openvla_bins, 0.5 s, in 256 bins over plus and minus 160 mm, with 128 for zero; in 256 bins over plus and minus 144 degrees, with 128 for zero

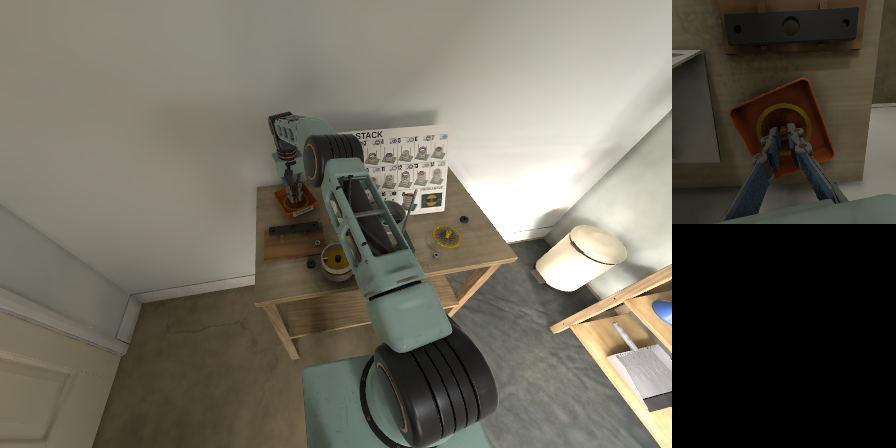R -153 -105 949, 1 64 77, -92 30 -25, 14. Base. Head -10 50. Camera 692, 0 -64 -77

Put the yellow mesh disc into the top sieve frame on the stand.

128 128 129 128 128 128 64 128 128 128 128 128
